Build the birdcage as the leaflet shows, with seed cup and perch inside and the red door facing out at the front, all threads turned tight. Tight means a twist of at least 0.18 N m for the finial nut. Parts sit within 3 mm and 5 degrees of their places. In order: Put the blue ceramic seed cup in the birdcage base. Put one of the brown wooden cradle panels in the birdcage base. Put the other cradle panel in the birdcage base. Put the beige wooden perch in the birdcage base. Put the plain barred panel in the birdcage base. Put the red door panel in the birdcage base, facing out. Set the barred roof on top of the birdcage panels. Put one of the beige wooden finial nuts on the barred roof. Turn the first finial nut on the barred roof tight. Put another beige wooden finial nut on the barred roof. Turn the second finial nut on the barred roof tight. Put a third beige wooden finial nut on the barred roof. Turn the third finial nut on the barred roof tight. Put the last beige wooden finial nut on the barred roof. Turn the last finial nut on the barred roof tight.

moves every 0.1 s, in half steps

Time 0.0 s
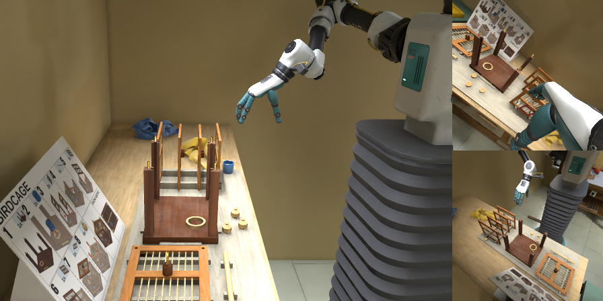C521 R530591563500600500402500483096t515488623i521606624m504606625r487607622l472604602e590507632

R500498497
hold
Ri501500500r500489501l500498501
Ri502500500m501500500r500458494l502476507
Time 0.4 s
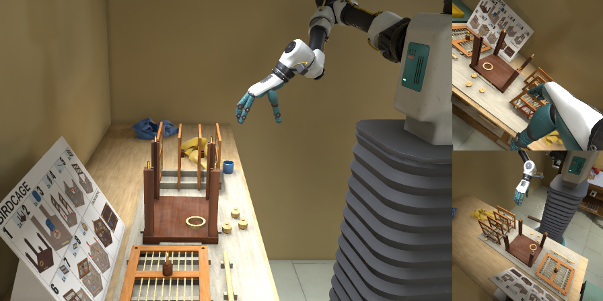C521 R530591563500600500402500483096t515488623i522605624m504606625r487599622l472602603e590507632

Ri502500500m502500500r502437467l506446496
Rm502500500r503450448l507440468
Rl505462455
Rl501489465
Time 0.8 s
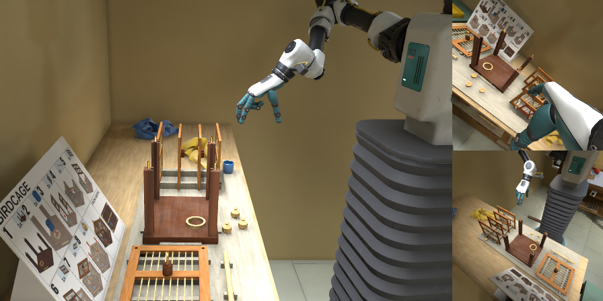C521 R530591563500600500401500483096t515488623i523606624m506606625r490539572l479537570e590507632

Rl500500486
Rr500501495l500501494
R500492497
R501482496e503490503
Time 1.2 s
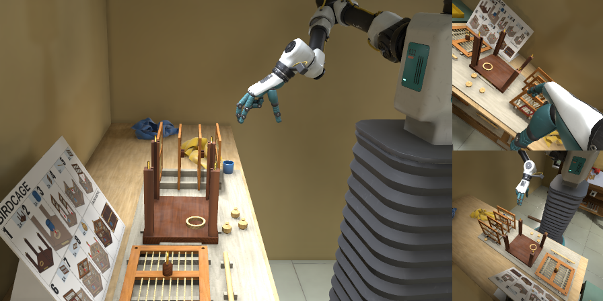C521 R530590563500600500401500483096t515488623i523606624m506606625r490540567l478539560e590507632

R500476494e501478501
R500476494e500478500
R500492497
hold
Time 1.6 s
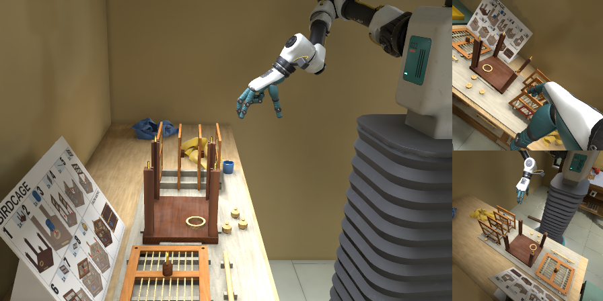C521 R530587563500600500402500483096t515488623i523606624m506606625r490540566l478539560e590503632

hold
hold
hold
hold
R497496500501502501500
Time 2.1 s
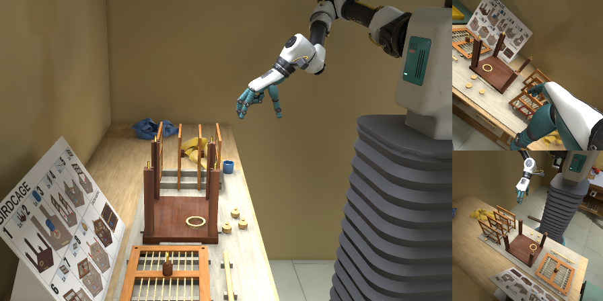C521 R530587563500600500401500483096t515488623i523606624m506606625r490540566l478539560e590503632

R486492511501506504500
R469486528503510509500
R453478546504516513500
R443472567505524517500
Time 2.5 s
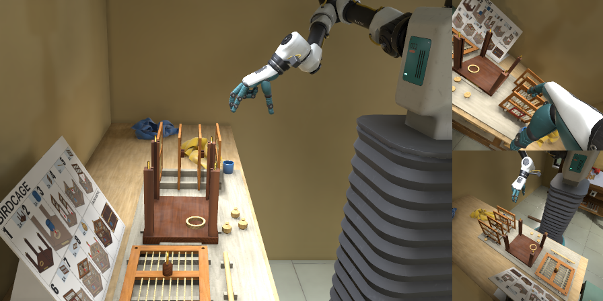C521 R523584570494600502401494491096t515488623i523606624m506606625r490540566l478539560e592506634

R437468584505530517500
R435468600505534517500
R441470611505538517500
R451476618504542513500
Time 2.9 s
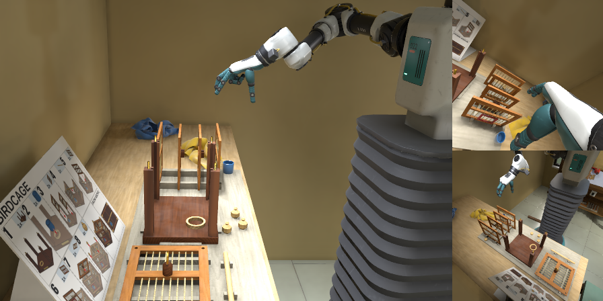C521 R510578592483598508403482516096t515488623i523606624m506606625r490540566l478539560e600518638

R462484618501544507500
R473496616499544504500
R485510604497542500500
R493524590494538494500e514600483
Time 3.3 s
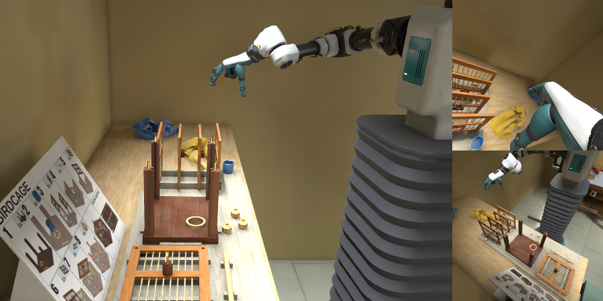C521 R505579615485598511412482544096t515488623i523606624m506606625r490540566l478539560e606537639

R499530574493532490500e503590477
R504538555489528489500e497588475
R507540538489524489500
R505538523489518489500
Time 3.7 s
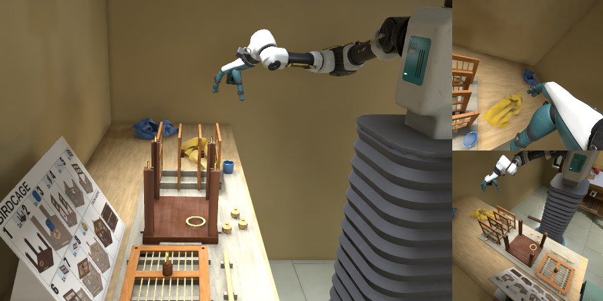C521 R506587626495600504420493560096t515488623i523606624m506606625r490540566l478539560e606553634

R506530511490512490500
R504522504493508493500
R503510500497506494500
R501504499
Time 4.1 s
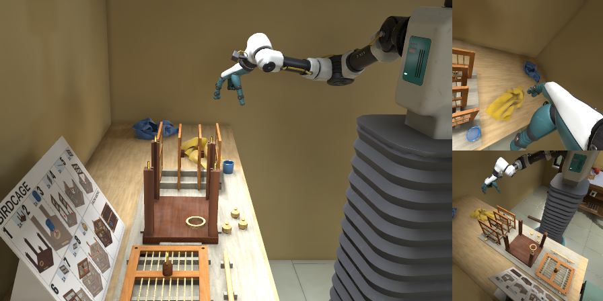C521 R507591627500600500424500565096t515488623i523606624m506606625r490540566l478539560e604560630

hold
hold
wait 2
R500494497
R500492494
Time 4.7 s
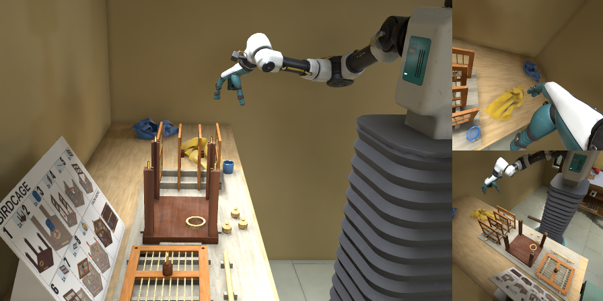C521 R507591627500600500424500565096t515488623i523606624m506606625r490540566l478539560e603561629

hold
hold
hold
R500518492499500501500t500510501i500486501m500489500
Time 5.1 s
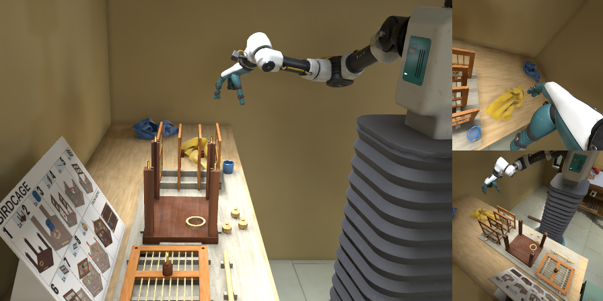C521 R507591627500600500424500565096t515488623i523605624m506606625r490540566l478539560e603561629

R500544483499498501500t500512501i500485501m500488500
R502572473497498503500t500514501i501487500m500488500
R500584466497498503500t500512500i501489500m500488500
R502592462t500511500i500495500m500488500
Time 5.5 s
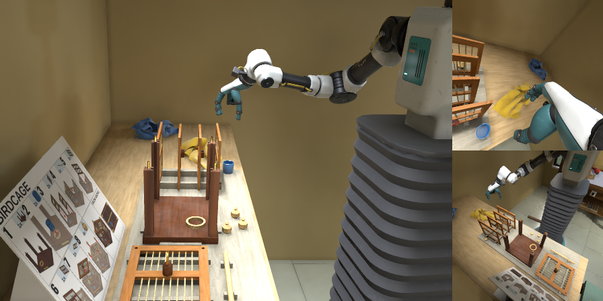C521 R507606622499600498423500564067t515505624i524586625m506589625r490540566l478539560e605574622

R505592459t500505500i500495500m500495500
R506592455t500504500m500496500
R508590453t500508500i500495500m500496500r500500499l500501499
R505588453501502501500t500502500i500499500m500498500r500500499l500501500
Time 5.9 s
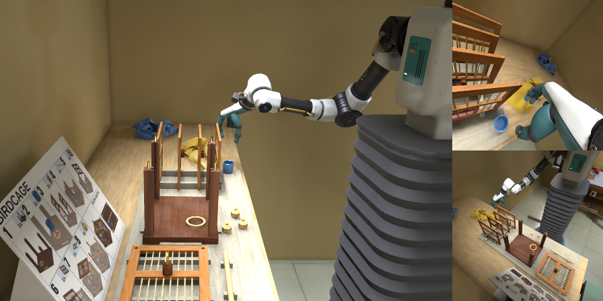C521 R508625613499600498423500564053t515513624i524581625m506582625r490540566l478539559e608590606

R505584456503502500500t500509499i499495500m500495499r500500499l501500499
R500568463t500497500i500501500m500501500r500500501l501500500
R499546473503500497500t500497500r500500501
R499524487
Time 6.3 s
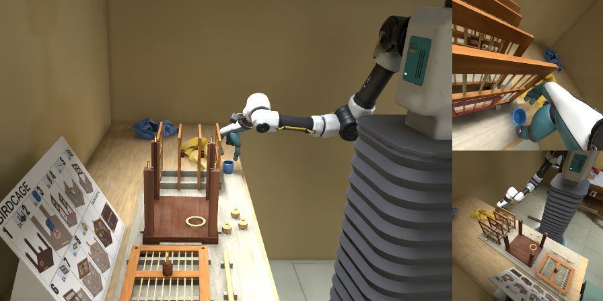C521 R509638606500600499424500564054t515512624i524581625m506582625r490540566l479539559e608597592

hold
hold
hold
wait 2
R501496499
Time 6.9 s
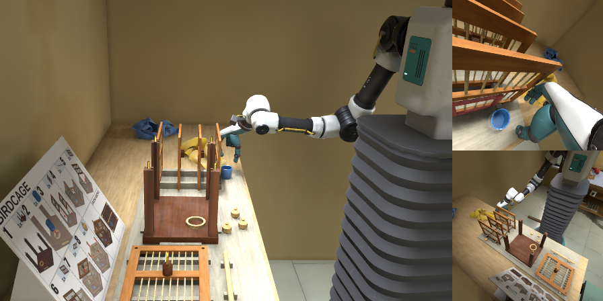C521 R509638607500600500424500564055t515512624i524582625m506583625r490540566l479539559e608598591

hold
hold
R509494494497514506500
R514490489494528511500
R520488478488540517500
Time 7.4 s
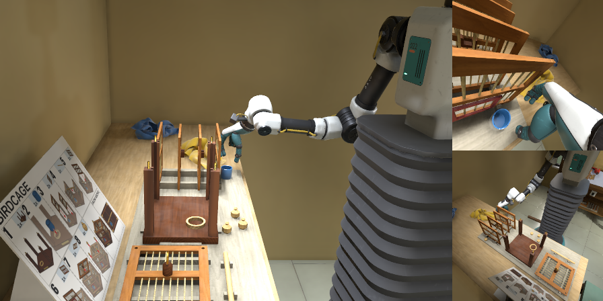C521 R510638605495600497432499573055t515512624i524582625m506583625r490540566l479539559e610598590

R516488468487546521500
R505492456484546524500
R493498453484542524500
R485506462486534520500
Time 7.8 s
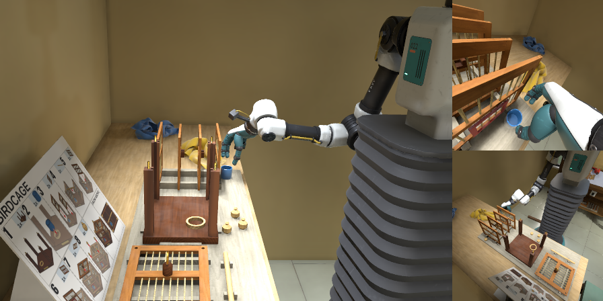C521 R510637597477597491458499591056t515512624i524582625m506583625r490540566l479539559e612602581

R483514474490524515500
R487510487496514510500
hold
R501498499500500500500
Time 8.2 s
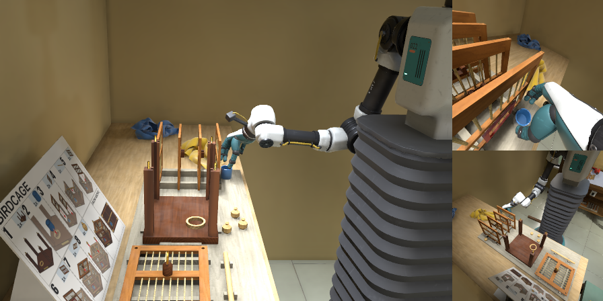C521 R508639595470595490467500594056t515512624i524582625m506583625r490540566l479539559e611603576

hold
R501496499
R501504499
R501520499
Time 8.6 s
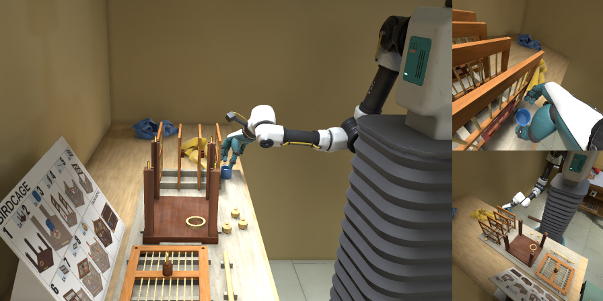C521 R508640595471595490466500594056t515512624i524582625m506583625r490540566l479539559e611603576

R503534497
R503536497
R503526497
hold
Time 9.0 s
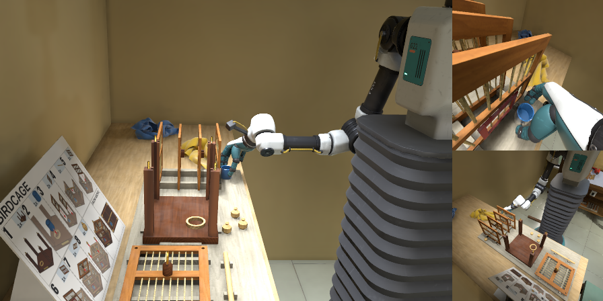C521 R508646595471595490466500594056t515512624i524582625m506583625r490540566l479539559e612603575

hold
hold
Rt500506500i500494500m500494500
R501498499t500502500i500499500m500499500
Rt500508499i500497499m500497499r500500499l500500499
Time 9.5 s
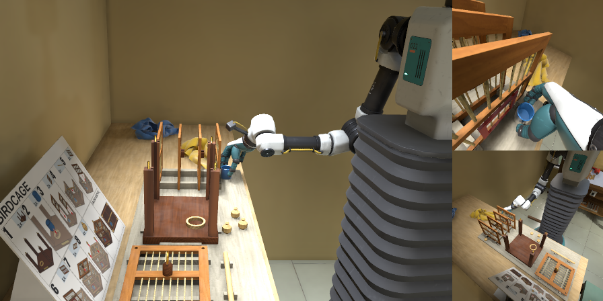C521 R508646595471595490466500594050t515515624i524579625m506580625r490540566l479539559e612603575

Rt500504500i500495500m500495500r499500500l500500501
Rt500504500i500495500m500495500
Rt500503500i500496500m500496500l500500501
Rt500503500i500496500m500495500
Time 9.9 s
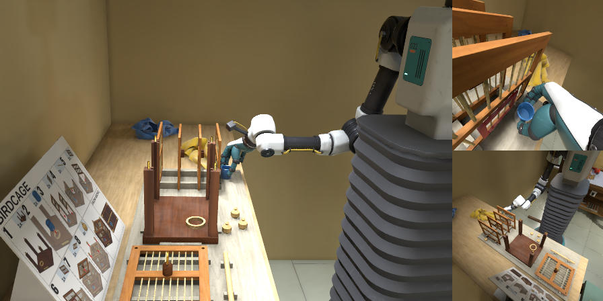C521 R508646595471595490466500594039t515520624i524574625m506574625r489540566l479539560e612603575

Rt500503500r501500500
Rt500505500r501500499l500500499
Rt501511498i499495499m500496498r500500497l500500497
R500494497t501516496i499492498m500494497r500500497l501500497
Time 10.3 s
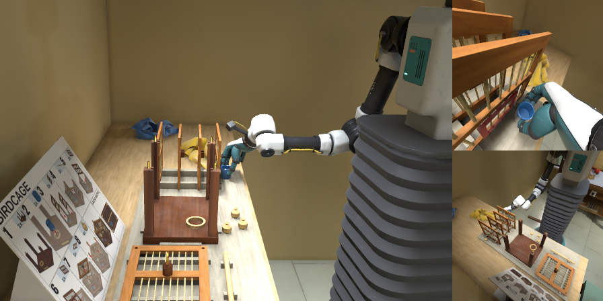C521 R508646595471595490466500594034t515523624i524572625m506571625r490540564l478539558e612603575

R500484497t501514497m500494498r500500497
R500472497t501515497i499491499m500493499r500500497l501501498
R501466499r500500497l501500498
R501470499t501514497i499491498r500500497l500500498
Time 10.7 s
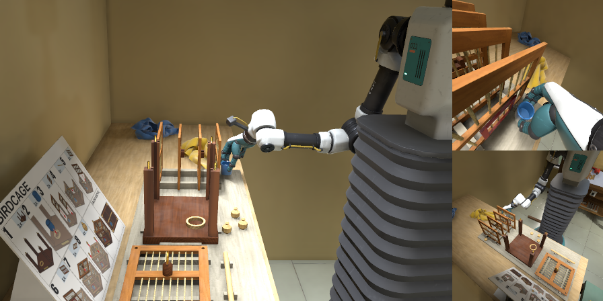C521 R508642595471595490466500594033t515523624i524572626m506570625r490540561l479540555e612603576

R501480499501500499500t501511498i499493499m500495499r500500497l500500498
Rt501508499i499495499m500497499l500500498
Rt500505499i500496499m500498499r500501498l500501498
Rt500504499i500497499m500499499
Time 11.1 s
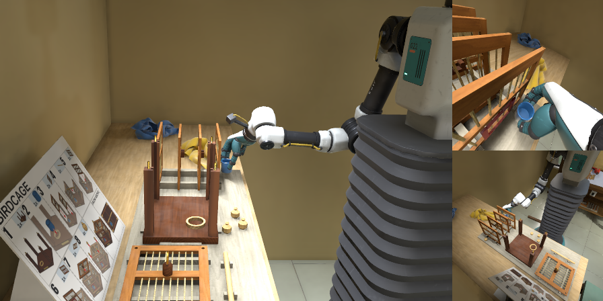C521 R508640595471595490466500594034t515522624i524571625m506571625r490540558l479540553e611603576

Rt500503500r499502500l500501500
R506486494500498500500i499498500r499501502l500500502
R516464490500494500500t501508499i499496500m500497500
R526436483500488500500t501510498i499495499r500501499l500500499
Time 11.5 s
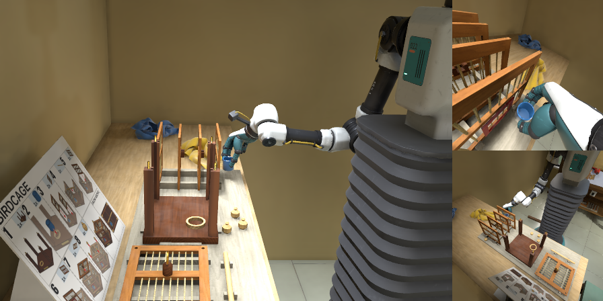C521 R510636594472595489463500593034t515522625i524572626m506571625r490541560l478541554e613603576

R527412473500482500500t501509498
R522398465500478500500t501506499
R512396458499476499500t501504499i500496499m500498499l501500501
R505406459499476499500i500497500r500499502
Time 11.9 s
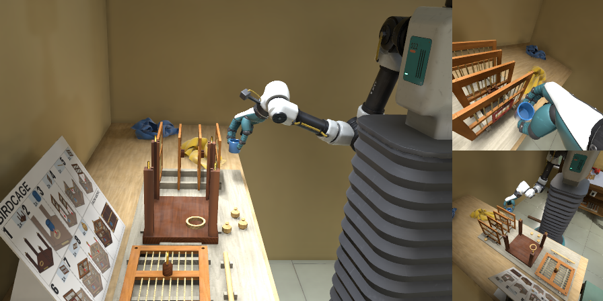C521 R514617587474595485450500587034t515521624i524571625m506570625r490542558l478541553e614603578

R499430465500480500500r500499503l501499502
R496456476500488500500t500508499i499496500m500498500
R497478489500494500500i499495499m500497500r500500499
Rl500501499
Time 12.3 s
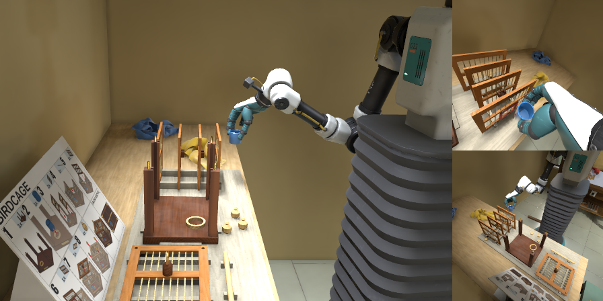C521 R514609583475595483443500582034t515522624i524571626m506571626r490541560l479540554e610603576

R501498499t501506499i500496499
Rt501505499m500498499
Rt501504499i500497499m500499499r500500501l500499501 B500500501
Rt501503500i500498500r500500503l500499502 B496501508
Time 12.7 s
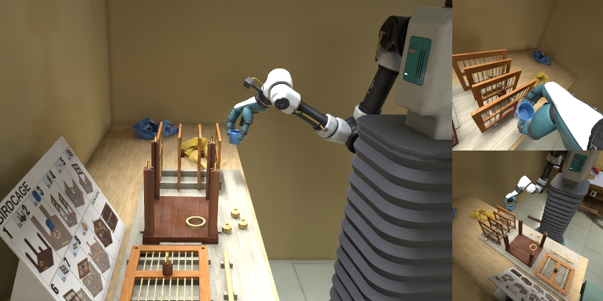C521 R514609583475595483443500582035t515521624i524571625m506570625r490541560l478540554e610603576

R500496497r500499503l501499503 B490503522
Rt501508499i499496500m500498500l501500501 B483505539
Rt500507499i499496499r500500499 B478507553
Rt500505499 B473508563
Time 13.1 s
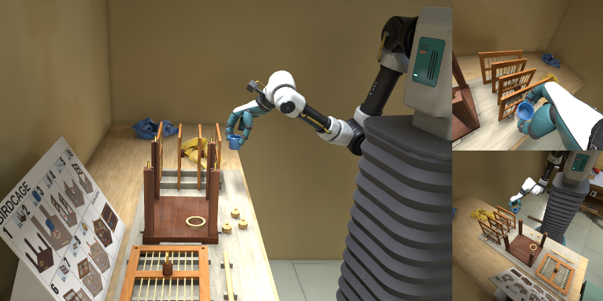C521 R514609567477595480433500575034t515522625i524571626m506571626r490541561l479540556e611603573

Rt500504499i500497499m500499499 B469508570
Rr500500501 B468508572
Rt501503500l500500501 B469508572
Rt501506499 B473508565
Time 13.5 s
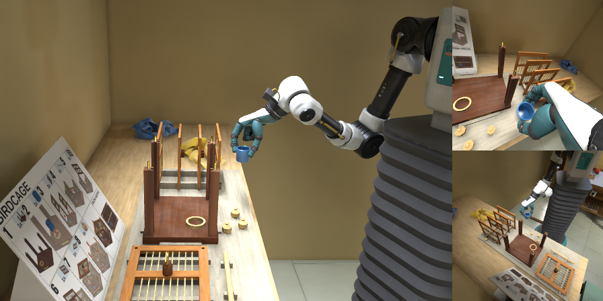C521 R520609540482595476420500559035t515521625i524571625m506571625r490541562l479540556e613603566

Rt501509499i499495499m500497500r500500499l500500499 B477507555
Rr500500498 B482505541
Rt501507499l500501498 B489503526
Rt500505499i499496499m500498499r500501498
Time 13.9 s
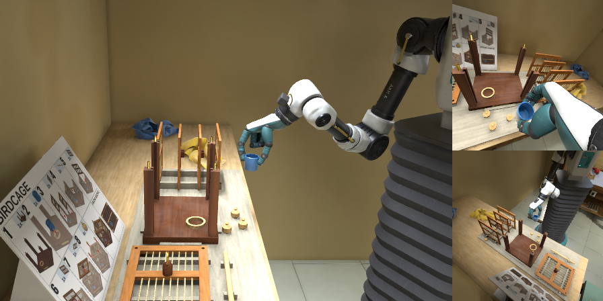C521 R525609527484595474414500551034t515522625i524571625m506570626r490541560l478540554e614603562

Rt500504499i499497499m500499499r500501500
Ri500497500r500500501l501499501
Rr500499502l501499502
Rt501508499i500495500m500498500
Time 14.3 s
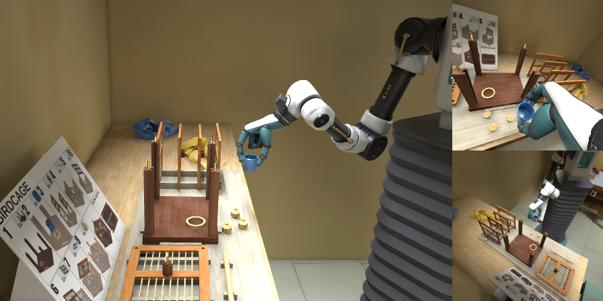C521 R524610527485595474414500551035t515521624i524571626m506571625r490541561l479540556e614603562

Ri499495499m500497500r500500499l500501499
Rt501507499i499496499m500498500
Rt501505499
Rt501504499i499497499m500499499
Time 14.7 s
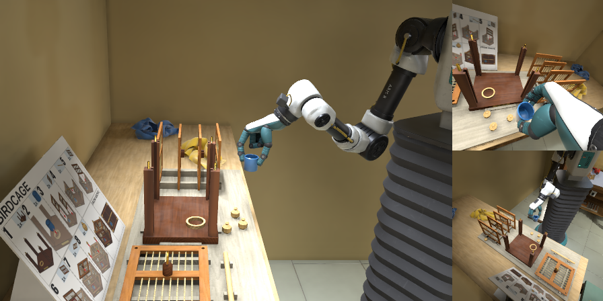C521 R524609527484595474414500551034t515521624i524571626m506570626r490541560l479541554e614603562

Rm500499500r500500501l500499501
Rr500500502l500499502
R489504489500496500500t500507499i500496499m500498499
R469516477500492500500t500510499i500494499m500496499r500500499l501500499
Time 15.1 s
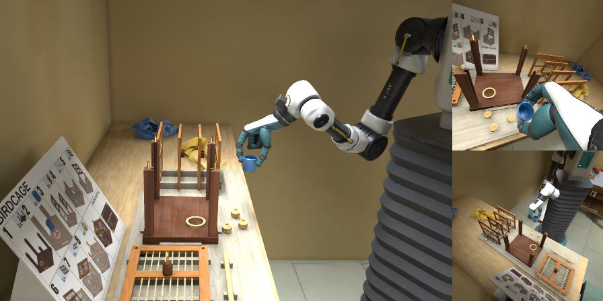C521 R522610526485595473413500549034t515521624i524571625m506570625r490541562l478540556e614603562

R444530463500486500500r500500497l501501498
R428542452500482500500
R419546445501480501500t501507498i499496499m500498499r499501498l500501498
R417548444501478501500t501505499
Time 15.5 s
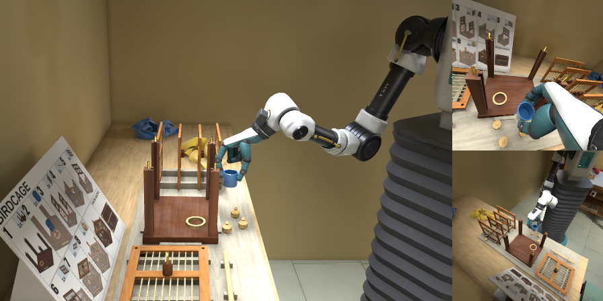C521 R508619517489595472408500538034t515522624i524571625m506570625r490542559l479541553e606601555

R419548442501478501500t501504499i499497499m500499499l500499500
R420548444500478500500m500499500r500500502l500499502
R429548447500478500500t501508499i500496500m500498500
R440548455500480503500t501511498i499494499m500496499r500500499l500501500
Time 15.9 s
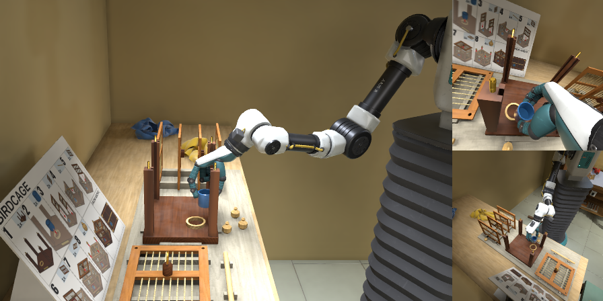C521 R492630506494596471403501523034t515522624i524572625m506571625r490542560l478540555e595596545

R459546467500486503500t501511498l501501498
R480542483500492503500t500508499i499494499r500501497
R496526493t500507499i500495499m500498499l500500498
Rt500506499i500496499
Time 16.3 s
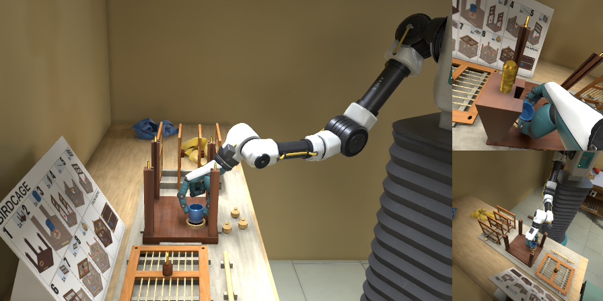C521 R488638503495596471402500518034t515522624i524571625m506570625r490542557l478541552e591593540

Rt501505499m500499500r500500501l500500501
R503496500i499497500r500499502
Rr500499503l501499502
Rt501507499i499496499m500498499
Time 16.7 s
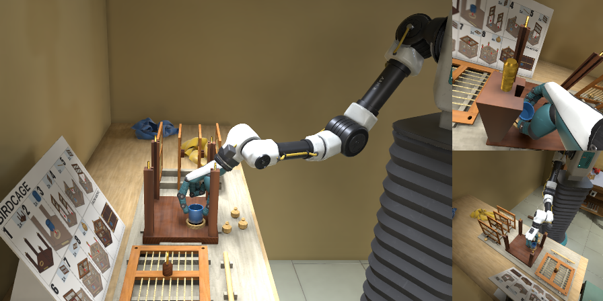C521 R488638503494596471402500518034t515522624i524572626m506571625r490541560l478540554e591593540

Rt500506499
R503496500501500499500t500505499i500496499
R503496497504500499500t500507499m500498500
Rt501510498i499494499m500497499r500500499
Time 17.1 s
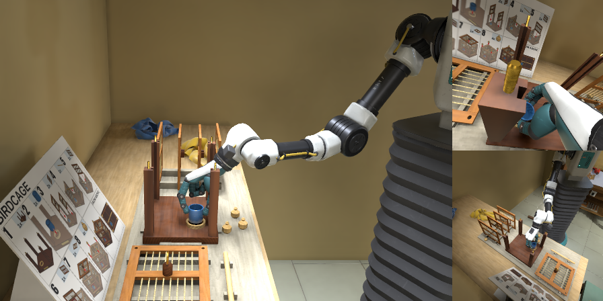C521 R488638502495596473402500518034t515522624i524571625m506571625r490541560l479540554e591592540

R503498497503500500500t501511498m500496499r500501498l500501498
R503502500501500499500t501509498r500501497
R503506500
R503504500t501508499m500497500l500501499
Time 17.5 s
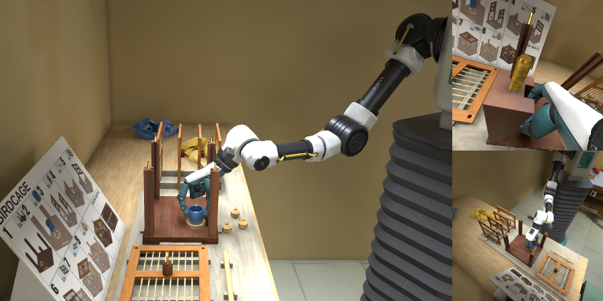C521 R488639502496596473402501518034t515522624i524571625m506570625r490542557l478541552e590592539

R503500500t501509499
hold
Rt501507499i500495499m500498499
Rt501506499i500496499l501499501
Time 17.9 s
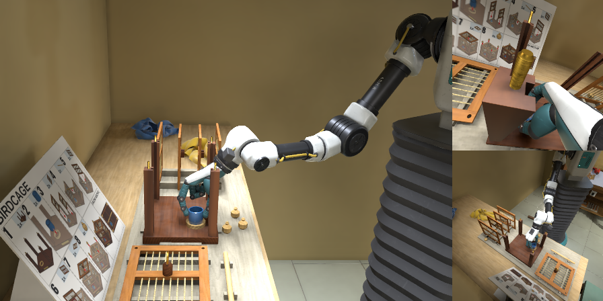C521 R488639502496596473402501518034t515522625i524571625m506570626r490542557l478542552e590592539

Rt501505499m500499499r500500502l501499502
Rt500503500i499497500r500499503l501499503
R503500500503500500500t500504499r500499503
R503508500t500506499i499496500r500499502
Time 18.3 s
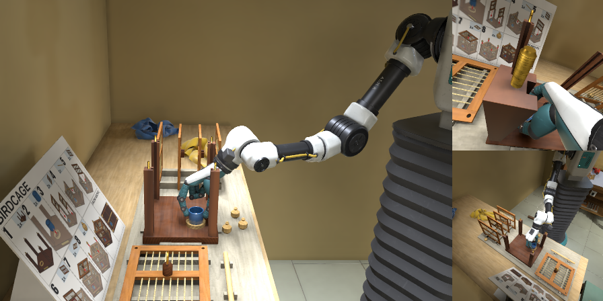C521 R488640502496597474402501518035t515521625i524571626m506571625r490541560l479540555e590592539

R503508497503500500500t501506499i500497499
Rt501505499l500500501
hold
Rt501506499i499496500m500498500
Rt501510498i499494499m500496499r500500499l500500499
